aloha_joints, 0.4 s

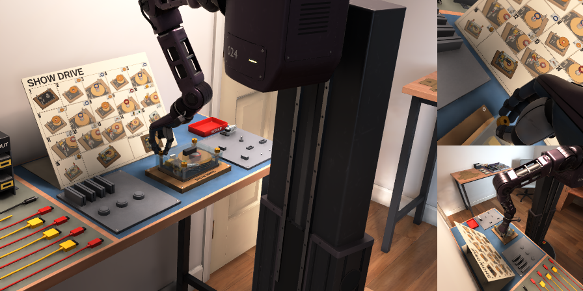R joints -19 80 -88 102 144 65 2, 29 -468 76, 0 0 -100, 51 -86 0, 10, tips 12 26 104, 20 48 105, 5 49 105, -8 35 48, -18 35 44. Torso joints 915. Base. Camera 719 799 754, -52 -75 -41, -83 55 6
[-0.330, 1.389, -1.542, 1.778, 2.515, 1.136, 0.041, 0.12, 0.012, 0.026, 0.104, 0.020, 0.048, 0.105, 0.005, 0.049, 0.105, -0.008, 0.035, 0.048, -0.018, 0.035, 0.044, 0.915, 0.000, 0.000, 0.000]

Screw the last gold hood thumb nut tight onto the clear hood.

[-0.341, 1.385, -1.557, 1.740, 2.408, 1.127, 0.028, 0.22, 0.012, 0.022, 0.104, 0.020, 0.054, 0.106, 0.005, 0.054, 0.105, -0.008, 0.035, 0.048, -0.018, 0.034, 0.044, 0.915, 0.000, 0.000, 0.000]
